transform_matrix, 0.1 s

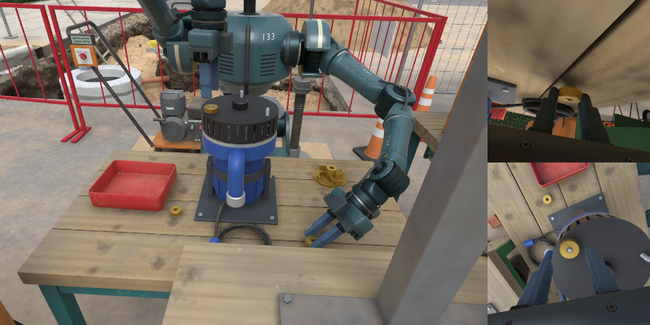R 470 -68 1041, 0 -1 -100, -99 17 0, 44. L 603 174 747, 19 -68 -71, 97 26 0, 27. Base. Camera 1110 24 1260, -85 -2 -53, -4 100 3
right matrix: -0.165 -0.986 0.000 0.470 -0.986 0.165 -0.010 -0.068 0.009 -0.002 -1.000 1.041; gripper: 0.044
left matrix: -0.183 0.965 0.186 0.603 0.682 0.261 -0.683 0.174 -0.708 0.001 -0.706 0.747; gripper: 0.027
base: 0.000 0.000 0.000

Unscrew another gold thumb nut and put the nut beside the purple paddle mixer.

left matrix: -0.183 0.965 0.185 0.603 0.682 0.260 -0.683 0.174 -0.708 0.001 -0.706 0.744; gripper: 0.000
